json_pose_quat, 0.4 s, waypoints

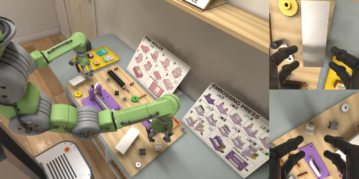R 503 -409 143, 4 -1 -100, -88 47 -4, 41, tips 18 -28 147, 18 28 146, -18 28 146, -18 -28 147. L 446 224 92, 0 0 -100, -12 99 0, 66, tips 19 41 146, 18 -41 146, -18 -40 146, -18 41 146. Base. Camera 119 -595 895, 47 48 -74, 77 -63 9
{"right": {"position": [0.503, -0.409, 0.143], "rotation": [0.013, -0.514, 0.857, -0.016], "gripper": 0.041, "thumb": [0.018, -0.028, 0.147], "index": [0.018, 0.028, 0.146], "middle": [-0.018, 0.028, 0.146], "ring": [-0.018, -0.028, 0.147]}, "left": {"position": [0.446, 0.224, 0.092], "rotation": [0.002, 0.058, -0.998, 0.001], "gripper": 0.066, "thumb": [0.019, 0.041, 0.146], "index": [0.018, -0.041, 0.146], "middle": [-0.018, -0.040, 0.146], "ring": [-0.018, 0.041, 0.146]}, "base": [0.000, 0.000, 0.000]}

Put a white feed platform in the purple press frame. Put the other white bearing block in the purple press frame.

{"right": {"position": [0.500, -0.442, 0.085], "rotation": [0.002, -0.410, 0.912, -0.003], "ring": [-0.018, -0.028, 0.146]}, "left": {"position": [0.447, 0.224, 0.092], "rotation": [0.002, 0.059, -0.998, 0.000], "thumb": [0.019, 0.040, 0.147], "index": [0.018, -0.040, 0.146]}}
